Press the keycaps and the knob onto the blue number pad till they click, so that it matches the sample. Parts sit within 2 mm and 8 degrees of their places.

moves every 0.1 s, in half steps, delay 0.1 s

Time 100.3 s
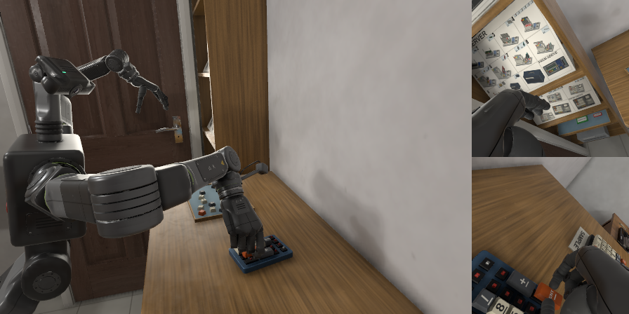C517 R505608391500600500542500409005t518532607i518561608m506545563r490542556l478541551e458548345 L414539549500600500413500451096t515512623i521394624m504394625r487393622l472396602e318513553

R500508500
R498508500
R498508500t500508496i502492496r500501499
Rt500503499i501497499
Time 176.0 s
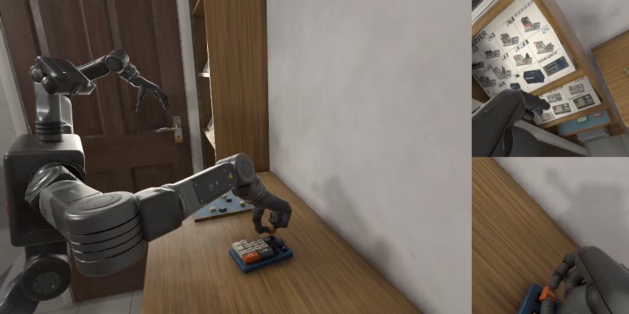C517 R520607413500600500590500543005t518532607i518560608m506545563r490543556l478542551e453557338 L414539549500600500413500451096t515512623i521394624m504394625r487393622l472396602e318513553

hold
hold
hold
R498498502
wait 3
R498502502
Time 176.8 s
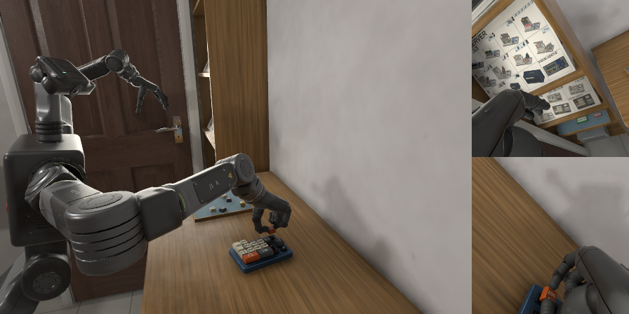C517 R520607413500600500590500543005t518532607i518560608m506545563r490543556l478542551e453556338 L414539549500600500413500451096t515512623i521394624m504394625r487393622l472396602e318513553

R500508502
R500510500
R500510500
R498508500
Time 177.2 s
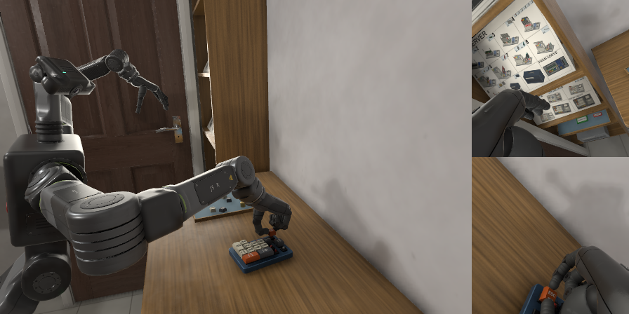C517 R520609413500600500590500543005t518532607i518560608m506545563r490543556l478542551e453557338 L414539549500600500413500451096t515512623i521394624m504394625r487393622l472396602e318513553

R498506500
R498506500
R498508500
R498510500
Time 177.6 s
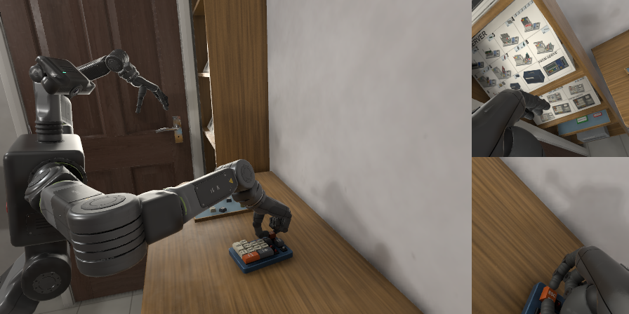C517 R520611413500600500590500543005t518532607i518560608m506545563r490543556l478542551e453557338 L414539549500600500413500451096t515512623i521394624m504394625r487393622l472396602e318513553

R498514500
R498514500498500502500
hold
hold
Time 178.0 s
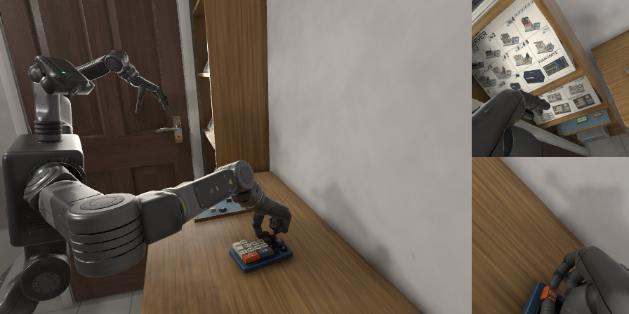C517 R520611413500600500590499543006t518532606i518561608m506545563r490543556l478542551e453557338 L414539549500600500413500451096t515512623i521394624m504394625r487393622l472396602e318513553

R498504500
R498496500t500508497i501492497
Rt500503499i500497499
R498496502t500499500i500501500
Rt500498500
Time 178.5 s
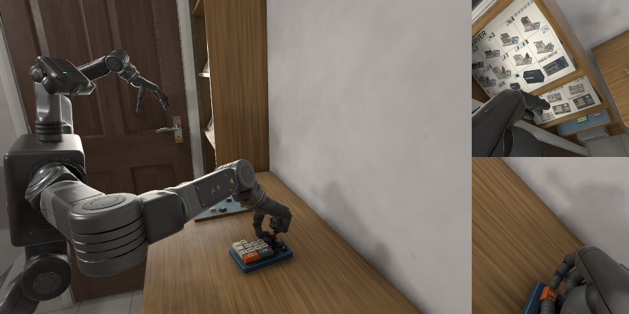C517 R520611413499600500590501543006t518532607i518561608m506545563r490543556l478542551e453557338 L414539549500600500413500451096t515512623i521394624m504394625r487393622l472396602e318513553

Ri500502500
Rt500499500i500502500m500500501r500499501l500500501
R500496500m500499505r500498503l501498503
R500486500m500498507r500497505l501497504
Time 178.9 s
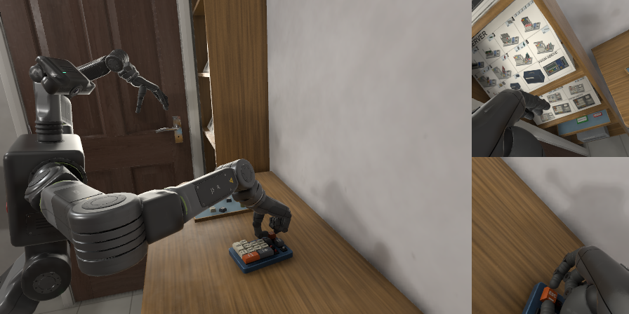C517 R520611413499600500590501543008t518530606i518563608m506545563r490543556l478542552e453557338 L414539549500600500413500451096t515512623i521394624m504394625r487393622l472396602e318513553

R496472502m500499508r500498506l500499504
R487460513500496500500m500500506r500499504l500499502
R477458530500492500500l500500502
R459466558500486500500m500500502r500500502
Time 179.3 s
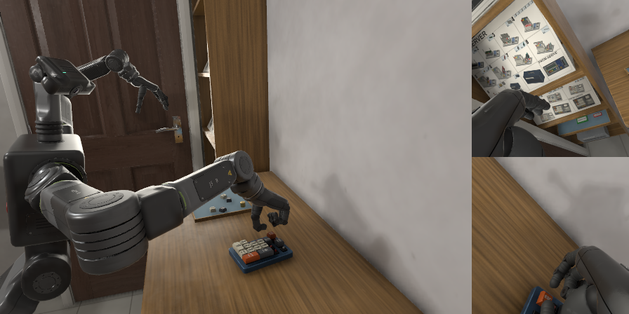C517 R519605415500600500590500545008t518530606i518563608m506543572r490540563l478540556e453556338 L414539549500600500413500451096t515512623i521394624m504394625r487393622l472396602e318513553

R441480580500480500500r500500502l501500502
R432490591500476500500m500500501r500500502
R431496593500476500500r500500502l500500502
R431498593500476500500l500500502
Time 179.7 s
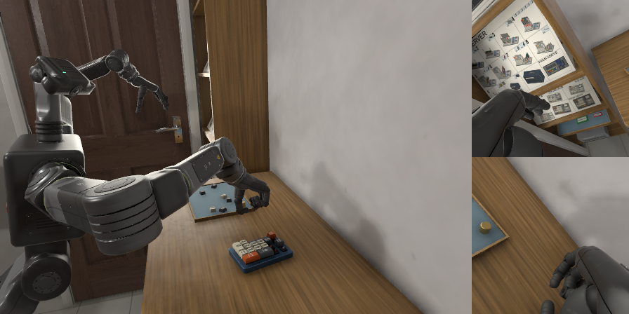C517 R504601435500600500581500559008t518530606i518563608m506543574r490540565l479539558e459551345 L414539549500600500413500451096t515512623i521394624m504394625r487393622l472396602e318513553

R431502593500476500500e533468553
R434514591502476500500e534472559
R438526586502476500500e534482563
R450534565502482500500
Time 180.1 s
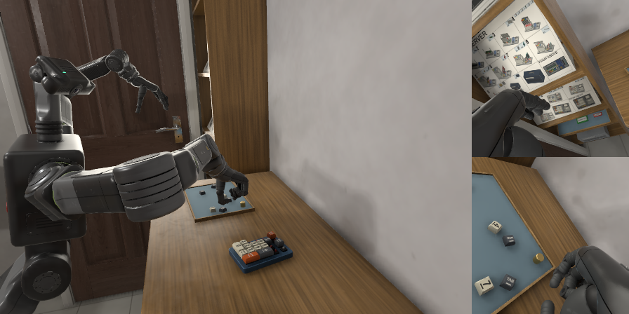C517 R490604455500600500569500573008t518530606i518563608m506543574r490540566l479539560e467546358 L414539549500600500413500451096t515512623i521394624m504394625r487393622l472396602e318513553

R468534541500490500500
R484526518
R494516505
hold
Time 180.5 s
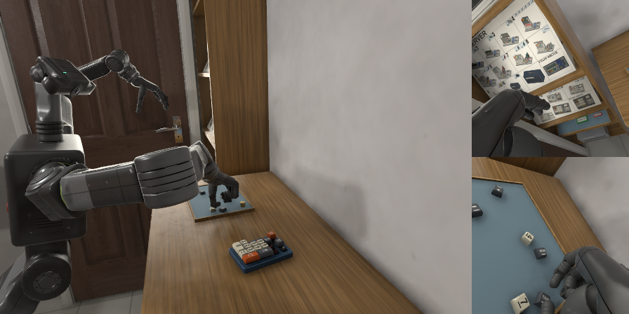C517 R486610460500600499565500576008t518530606i518563608m506543574r490540566l479539560e470546364 L414539549500600500413500451096t515512623i521394624m504394625r487393622l472396602e318513553

R500500498
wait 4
R500498498
hold
hold
hold
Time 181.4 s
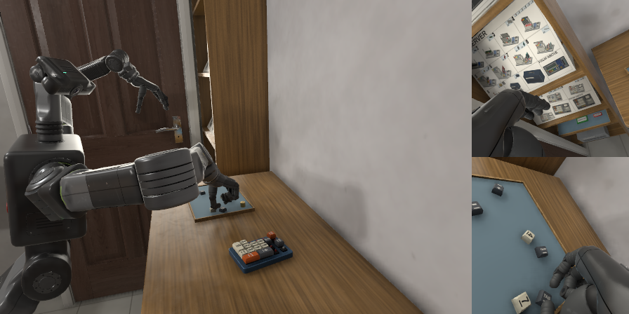C517 R486611460500600500565500576008t518530606i518563608m506543574r490540566l479539560e470547363 L414539549500600500413500451096t515512623i521394624m504394625r487393622l472396602e318513553

R498508498500498500500
R498516498
R498516498
R498508498
hold
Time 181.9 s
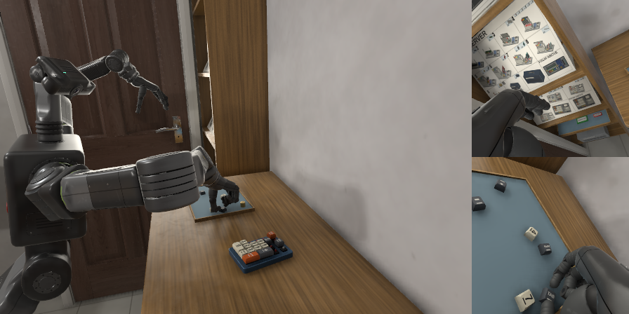C517 R486613460500600500565500576008t518530606i518563608m506543574r490540566l479539560e470548363 L414539549500600500413500451096t515512623i521394624m504394625r487393622l472396602e318513553

R500500500
Rt500503500i500497500
Rt500505500i500495500
Ri500495500
